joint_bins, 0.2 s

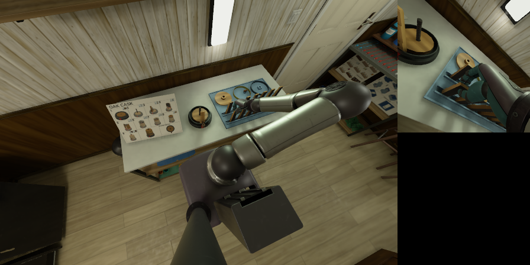R joints 86 62 39 109 22 1 -91, 407 -300 150, 0 0 -100, 100 1 0, 7, tips 15 37 124, 23 59 125, 6 58 125, -10 40 59, -21 40 54. Torso joints 875. Base. Camera -1 130 919, 41 -15 -90, -35 -94 0

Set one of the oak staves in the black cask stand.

128 120 128 131 130 132 131 0 128 128 128 128 128 128 128 128 128 128 128 128 128 128 128 128 128 128 128
